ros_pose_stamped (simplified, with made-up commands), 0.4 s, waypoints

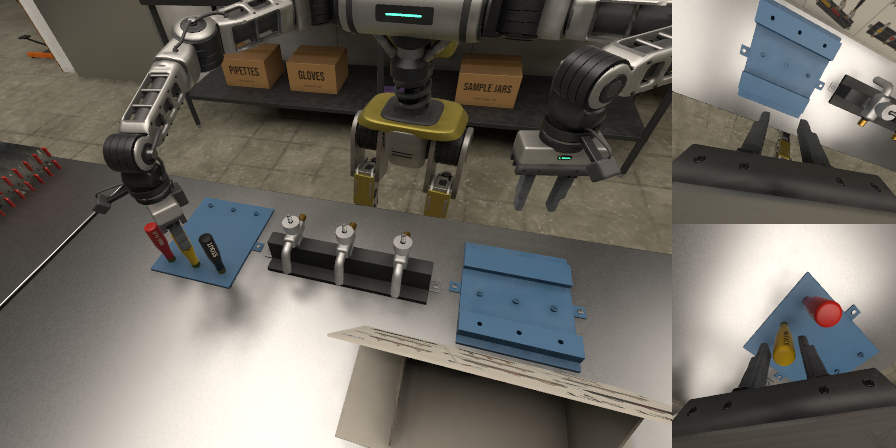R 591 -306 954, 0 0 -100, -47 -88 0, 40. L 378 313 1057, 1 0 -100, 29 -96 0, 40. Base. Camera 896 223 1498, -60 -33 -73, -40 91 -8
right_pose: {position: {x: 0.5914, y: -0.3061, z: 0.9541}, orientation: {x: 0.970, y: -0.244, z: 0.000, w: 0.002}}
right_gripper: {position: 0.0397}
left_pose: {position: {x: 0.3778, y: 0.3129, z: 1.0568}, orientation: {x: 0.989, y: 0.147, z: 0.004, w: 0.001}}
left_gripper: {position: 0.0396}
base: {forward: 0.0000, left: 0.0000, turn_left: 0.000}

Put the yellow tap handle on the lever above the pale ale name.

right_pose: {position: {x: 0.5914, y: -0.3061, z: 0.9521}, orientation: {x: 0.970, y: -0.244, z: 0.000, w: 0.002}}
right_gripper: {position: 0.0000}
